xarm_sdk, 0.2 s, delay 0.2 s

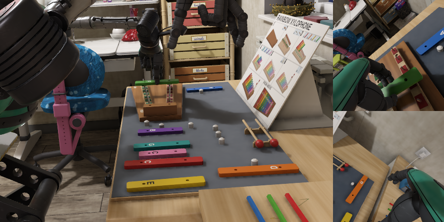R 531 -170 291, 0 0 -100, 100 0 0, 96, tips 15 -12 123, 24 105 124, 6 106 125, -10 40 67, -21 39 60. L 449 476 79, 0 0 -100, -4 -100 0, 23, tips 15 -28 124, 23 -67 125, 6 -67 125, -10 -43 56, -22 -42 51. Camera 434 -939 403, 3 96 -29, 100 -4 -5
right.set_servo_cartesian([531.3, -170.0, 291.0, -180.0, 0.0, 90.0])
right.set_gripper_position(850)
right.move_thumb(15.0, -12.3, 123.0)
right.move_index(23.8, 105.4, 124.3)
right.move_middle(6.1, 106.3, 125.3)
right.move_ring(-10.0, 40.0, 66.6)
right.move_little(-21.0, 38.7, 59.7)
left.set_servo_cartesian([449.4, 475.8, 78.5, -179.9, 0.0, -2.1])
left.set_gripper_position(207)
left.move_thumb(15.0, -28.4, 123.9)
left.move_index(23.2, -66.8, 124.9)
left.move_middle(6.4, -66.5, 124.7)
left.move_ring(-10.1, -43.1, 56.0)
left.move_little(-21.8, -41.6, 51.3)

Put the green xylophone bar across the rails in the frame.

right.set_servo_cartesian([531.5, -170.1, 290.8, -180.0, 0.0, 90.0])
right.move_thumb(14.9, -12.0, 123.1)
right.move_middle(5.4, 106.3, 125.3)
right.move_ring(-10.1, 40.2, 66.6)
right.move_little(-20.7, 38.6, 59.8)
left.set_servo_cartesian([450.2, 475.5, 73.5, -180.3, -0.8, -1.4])
left.set_gripper_position(77)
left.move_thumb(15.4, -40.6, 120.8)
left.move_index(22.9, -62.2, 123.7)
left.move_middle(5.9, -60.4, 122.5)
left.move_ring(-10.4, -42.5, 56.1)
left.move_little(-21.4, -41.5, 51.3)
